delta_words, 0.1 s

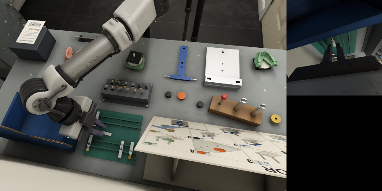R -184 571 154, 35 93 -10, 27 0 96, 15. Base. Camera 609, -8 90 42, 100 9 0

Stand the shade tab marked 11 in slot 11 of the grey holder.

R down 4 near 2 tipaway 0
